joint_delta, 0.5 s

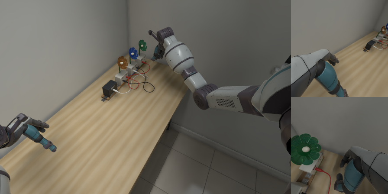R joints 52 29 22 77 -1 -97 69, 727 -710 96, 28 27 -92, -7 -95 -30, 12, tips 24 35 133, 26 81 135, 9 54 93. L joints 89 42 -70 83 89 -62 22, 804 132 180, -33 -33 -88, -90 38 20, 119, tips 22 14 152, 30 -130 154, 6 -130 154. Torso joints 494. Base. Camera 309 264 795, 31 -62 -72, -88 -48 4

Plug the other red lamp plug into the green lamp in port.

R467506528568515451483501t500500500i500500500m500500500 L500500500500499500500500 B500500500
